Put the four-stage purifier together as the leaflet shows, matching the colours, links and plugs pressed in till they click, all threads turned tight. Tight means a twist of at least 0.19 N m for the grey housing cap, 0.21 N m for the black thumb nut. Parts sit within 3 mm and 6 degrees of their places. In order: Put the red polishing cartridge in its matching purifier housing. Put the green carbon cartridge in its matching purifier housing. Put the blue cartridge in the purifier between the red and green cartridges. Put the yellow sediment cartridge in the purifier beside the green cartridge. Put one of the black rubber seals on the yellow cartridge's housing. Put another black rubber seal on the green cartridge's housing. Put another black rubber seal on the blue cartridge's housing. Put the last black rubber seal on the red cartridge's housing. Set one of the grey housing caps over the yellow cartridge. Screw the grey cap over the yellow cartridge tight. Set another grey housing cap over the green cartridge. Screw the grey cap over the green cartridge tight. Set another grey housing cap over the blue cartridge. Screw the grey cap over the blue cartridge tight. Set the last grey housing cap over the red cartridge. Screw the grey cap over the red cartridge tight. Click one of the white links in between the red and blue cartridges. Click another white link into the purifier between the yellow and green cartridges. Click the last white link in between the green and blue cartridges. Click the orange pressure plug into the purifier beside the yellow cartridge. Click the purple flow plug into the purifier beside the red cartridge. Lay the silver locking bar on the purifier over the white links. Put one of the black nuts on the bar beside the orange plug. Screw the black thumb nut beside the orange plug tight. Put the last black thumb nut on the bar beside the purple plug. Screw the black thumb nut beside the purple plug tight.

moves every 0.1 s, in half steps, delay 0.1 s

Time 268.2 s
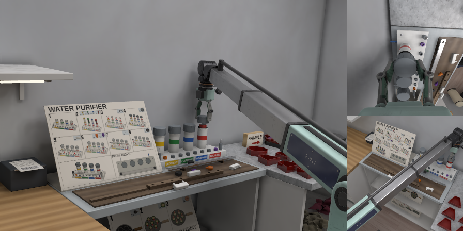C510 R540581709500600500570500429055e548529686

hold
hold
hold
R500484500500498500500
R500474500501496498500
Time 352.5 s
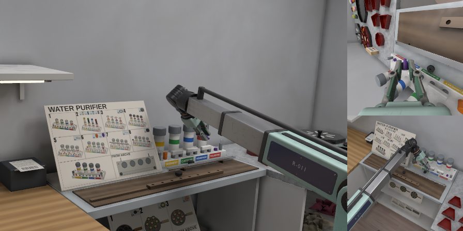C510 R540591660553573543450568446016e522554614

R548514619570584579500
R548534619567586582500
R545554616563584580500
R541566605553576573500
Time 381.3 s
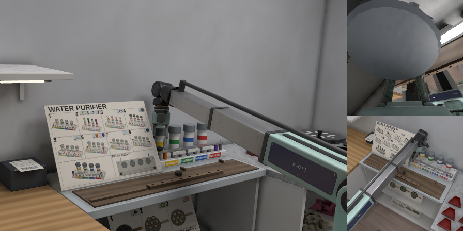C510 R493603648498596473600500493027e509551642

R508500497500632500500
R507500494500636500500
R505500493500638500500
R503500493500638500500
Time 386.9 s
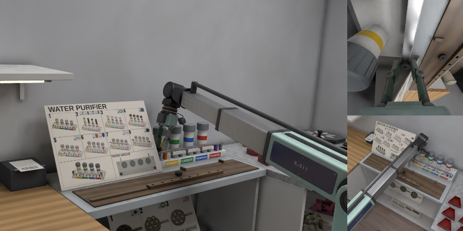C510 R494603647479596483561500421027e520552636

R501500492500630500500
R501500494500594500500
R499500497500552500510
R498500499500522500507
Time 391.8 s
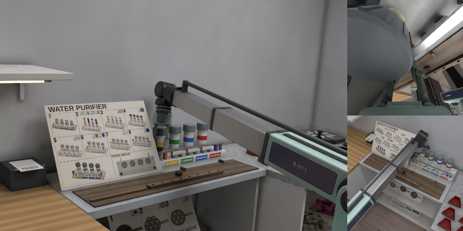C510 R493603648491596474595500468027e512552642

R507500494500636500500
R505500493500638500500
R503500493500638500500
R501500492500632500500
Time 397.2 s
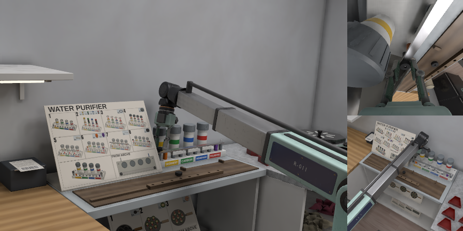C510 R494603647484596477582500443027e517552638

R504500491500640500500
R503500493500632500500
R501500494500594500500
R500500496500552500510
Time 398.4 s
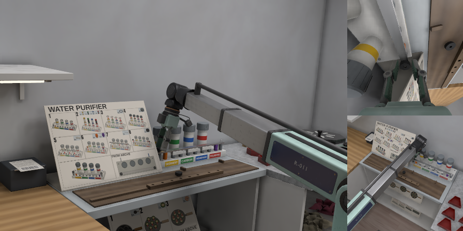C510 R494603647479596483565500424033e518552637

R494500504498362499500
R492500503498370499500
R495500502497408501500
R497498501499450502500
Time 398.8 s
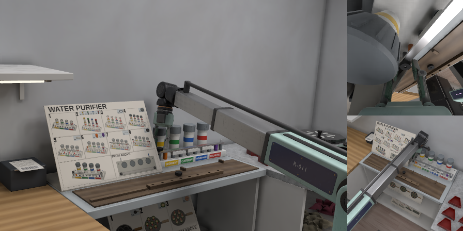C510 R493603648498596473600499490033e507552643

R500498500500480500500
hold
hold
hold
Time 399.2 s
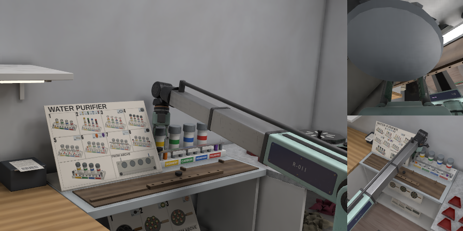C510 R493603648502596472600500505033e506552643

R500500500500500500467
R500502500500506500500
R503502499500542500500
R505502498500586500500
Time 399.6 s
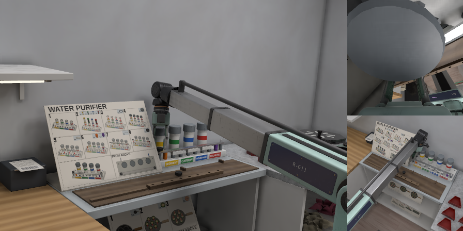C510 R493603648500596472600500499027e507552643

R508502497500618500500
R508502497500632500500
R507502494500638500500
R505502493500640500500
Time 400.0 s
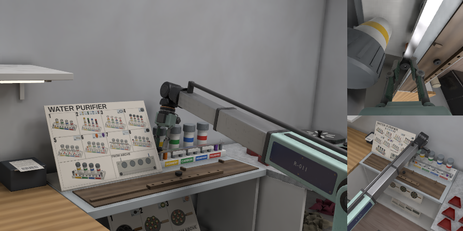C510 R494603647482596479576499435027e517552638

R504502491500638500500
R503502493500630500500
R502502495500594500500
R502502496500552500510
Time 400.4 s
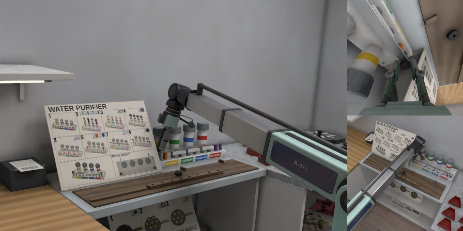C510 R495603646473596496512500401027e523552627

R501500498500520500506
R500500500500500500500
R499500502500458500500
R498500505500412500500
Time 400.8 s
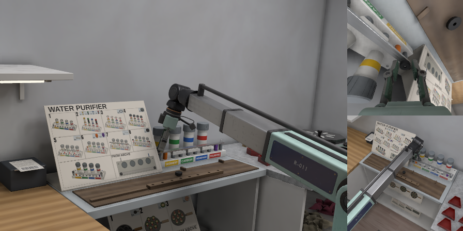C510 R495603646473596497509500400033e524552627

R497502507500380500500
R496500509500366500500
R495500507500364500500
R493500506500362500500
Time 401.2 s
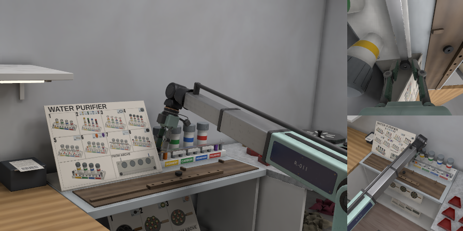C510 R494603647481596480572500431033e518552637

R492500503500362500500
R493500501498370499500
R495498502498406499500
R497500501498448499467
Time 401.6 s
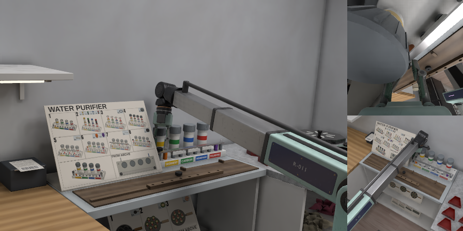C510 R493603648499596473600500496033e507552643

hold
R501500498500500500500
R503500499500542500500
R505500498500586500500
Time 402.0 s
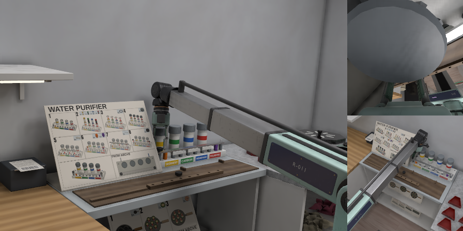C510 R493603648500596472600499499027e507552643

R508500497500620500500
R508500497500634500500
R507500494500638500500
R505500493500638500500
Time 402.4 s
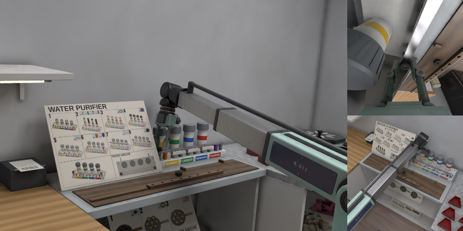C510 R494603647482596479576499434027e517552638

R504500491502638501500
R503500493502632501500
R502500495500594500500
R502500496500552500510
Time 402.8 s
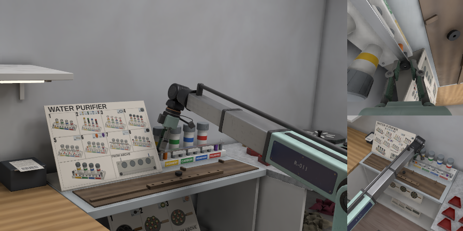C510 R495603646473596497512500401027e523552627

R501500498500520500506
R500500500500500500500
R498500504500458500500
R498500505500414500500
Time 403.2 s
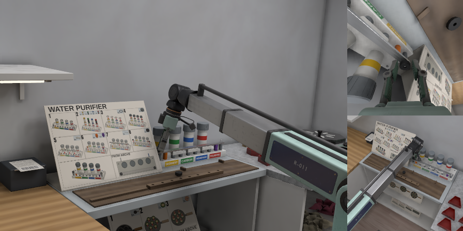C510 R495603646473596497510500400033e523552627

R497500507500380500500
R497500507497366501500
R495500507497364501500
R493500506497362501500
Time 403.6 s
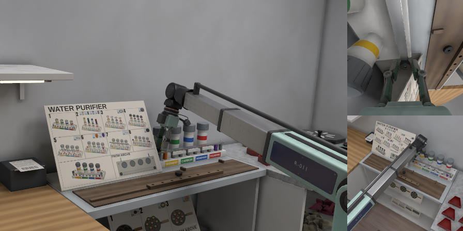C510 R494603647481596480572500431033e518552638

R492500503500362500500
R493500501500370500500
R495498502500406500500
hold
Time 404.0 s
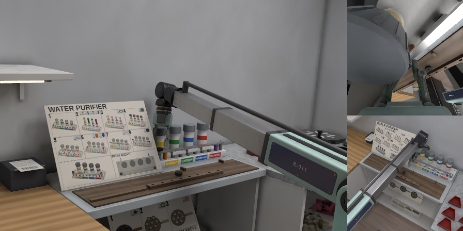C510 R493603648499596472600500496033e507552643

hold
hold
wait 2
R500502500500498500467
R500502500500504500500
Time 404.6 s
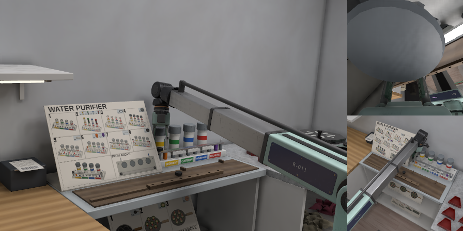C510 R493603648502596472600500504033e506552643

R503502499500540500500
R505500498500582500500
R508500497500612500500
R506500496500620500500
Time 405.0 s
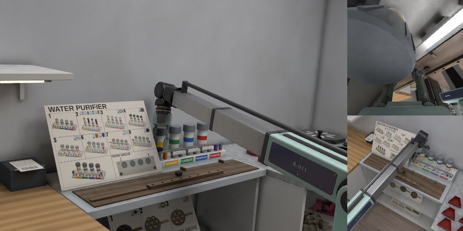C510 R493603647492596474595500470027e512552642

R506500496500590500500
hold
hold
hold
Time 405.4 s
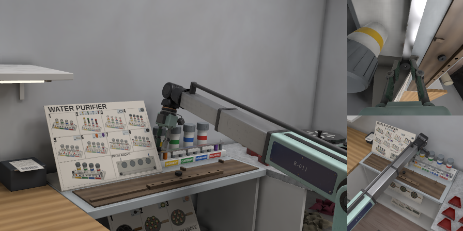C510 R494603647483596479577500436026e517552638

hold
hold
R503500499500526500500
R504500500500548500500
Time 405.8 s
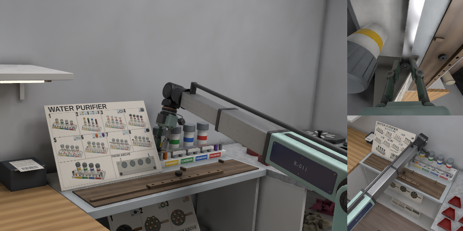C510 R494603647482596479575500433025e518552638

R504500500500548500500
R503500499
hold
R502500501500506500500
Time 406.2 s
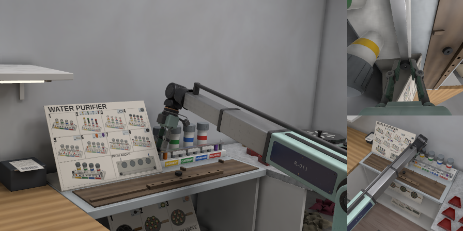C510 R494603647478596483560500420025e520552635

hold
hold
R503500499500530500500
R503500497500552500500
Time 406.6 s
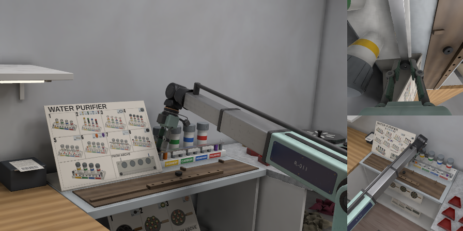C510 R494603647477596484557500418025e520552635

R503500497500550500500
R503500499501532498500
hold
hold
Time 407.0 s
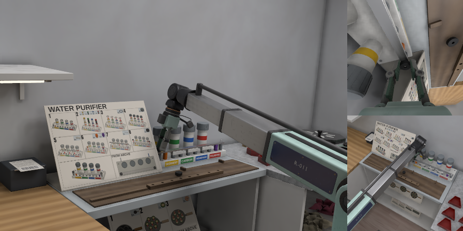C510 R494603646474596489539500408025e522552632

hold
hold
R502500501500504500510
R502500501500504500509
hold
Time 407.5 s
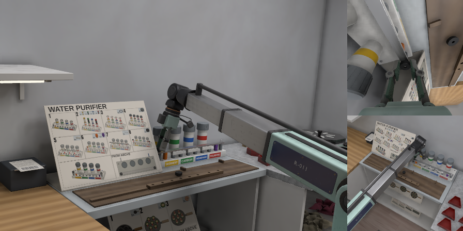C510 R495603647474596490538500407036e523552632

R498500499
hold
hold
hold
hold
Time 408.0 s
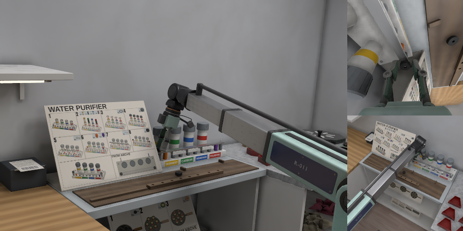C510 R495603646474596490537500407034e522552631

hold
R501480498
R506464492501496498500
R519468471505486493500
R536488444512474488506
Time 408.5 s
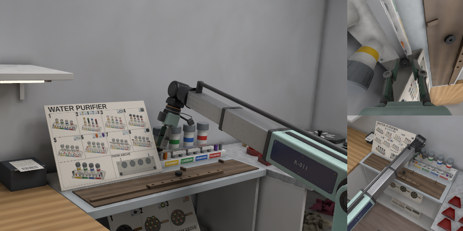C510 R495599645476596490539501408034e523549630

R554514410517458481500
R571534387519446476500
R576550380518444473500
R570558389516448474500
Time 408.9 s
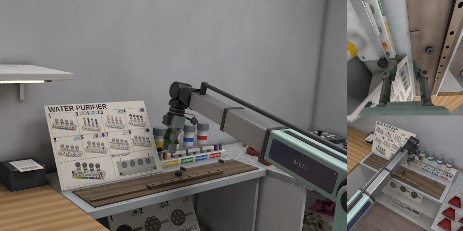C510 R506604629489599495563503422041e526551611

R552554416511460479500
R536542444506472485500
R519526471
hold
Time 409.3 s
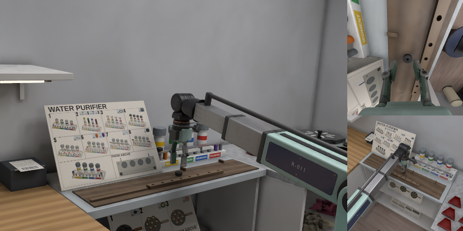C510 R513611617499600500576500435041e528558598

R502504496501498498500
R500500500
hold
hold
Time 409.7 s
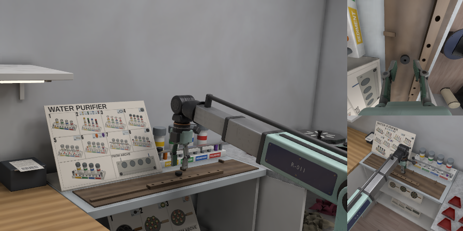C510 R513612617500600500577500436041e528558597

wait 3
R498516499
R498532499
R498542499
R498540499
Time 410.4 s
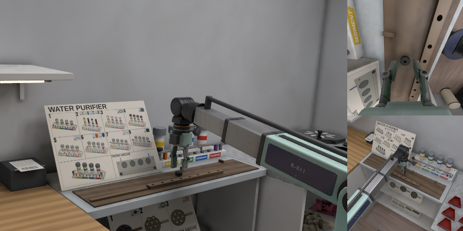C510 R513615617500600500577500436040e528562597

R501528498
hold
R500504500
hold
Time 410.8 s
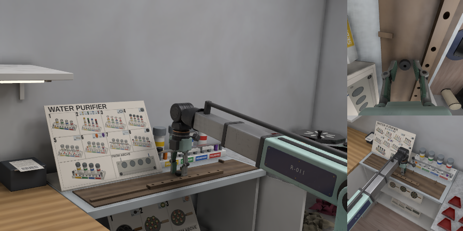C510 R513619617500600500577500436041e528565597

R500500500500500500460
R500500500
hold
hold
hold
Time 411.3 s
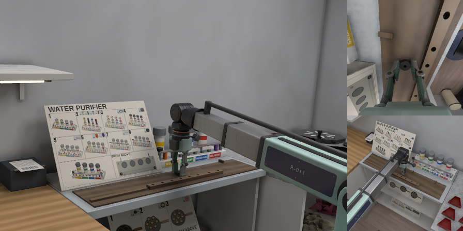C510 R513619617500600500577500436027e528565597

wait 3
R500480500
R501458503
R507438514500498500500
R518432530500496500500
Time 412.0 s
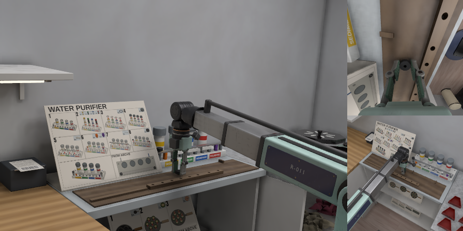C510 R513615617500600500577500436027e528560597

R537442564500490500500
R555454598500482500500
R570470624500478500500
R575478638500476500500
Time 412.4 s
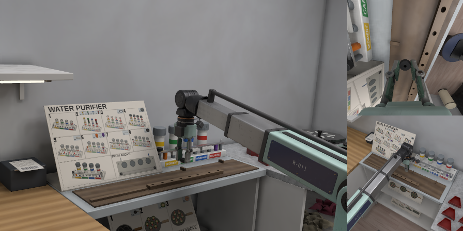C510 R519606628500600500581500441027e534553610

R578484641500476500500
R580484642500476500500
R580486642501476498500
R581484640501476498500
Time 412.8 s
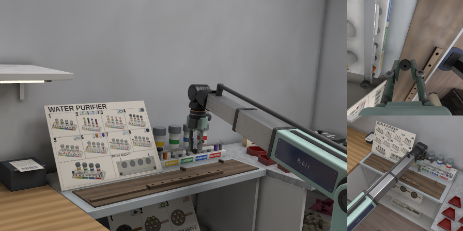C510 R532603651500600499588500453027e545550633

R578486641501474498500
R578486641502474501500
R580486642502474501500
R581484640502476501500
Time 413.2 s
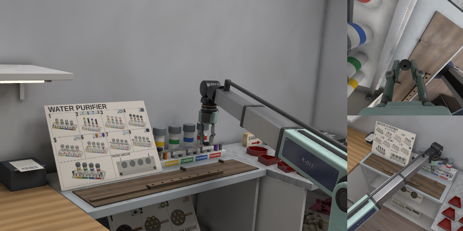C510 R545600675500600500594500467027e556547655

R576484636500478500500
R570486624500478500500
R555490598501482498500
R541492570501488498500
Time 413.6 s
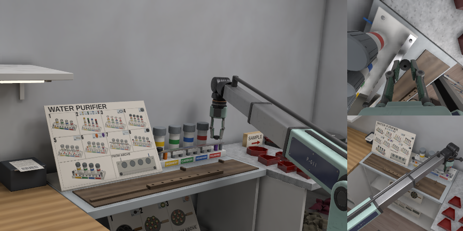C510 R558598697500600499598500480027e566545675

R523496538
R510498517
hold
hold
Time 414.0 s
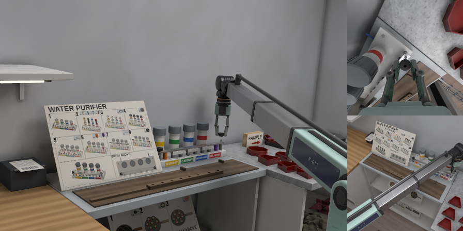C510 R562597704500600500599500483027e568544680

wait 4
R500506500
R502514501
R502518501
R502518501
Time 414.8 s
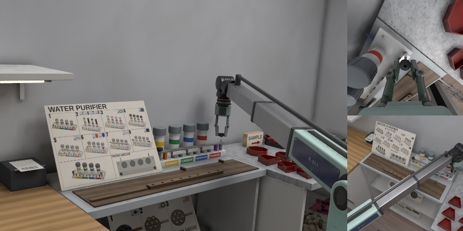C510 R562598704501600500599499483027e568546680

R500516500502500501500
R500514500
hold
hold
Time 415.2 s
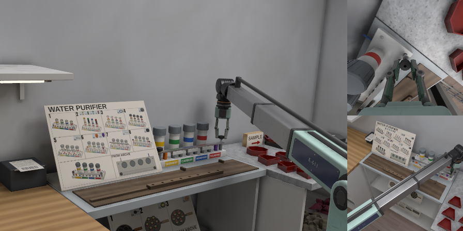C510 R562601704500600500599500483027e568548680

hold
hold
R500504500
R500508500
R500512500
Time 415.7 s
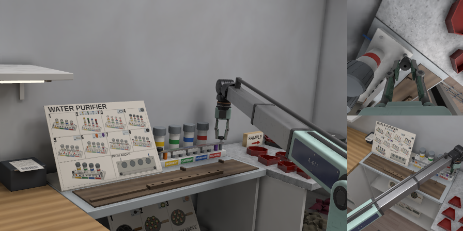C510 R562602704500600500599500483027e568549680

R500512500
hold
R500504500
hold
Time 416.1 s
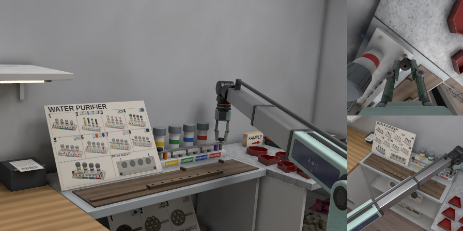C510 R562603704500600500599500483027e568550680

hold
R500502500500546500500
R500502500500592500500
R500502500500630500500
R500502500500642500500
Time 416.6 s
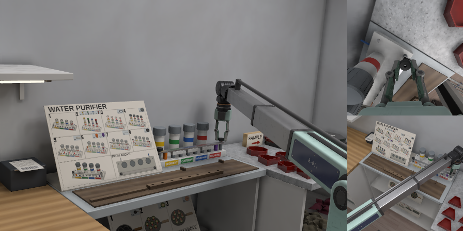C510 R562603704500600500589500455027e568550680

R500502500500646500500
R500502500500646500500
R500502500500646500500
R500502500500646500500
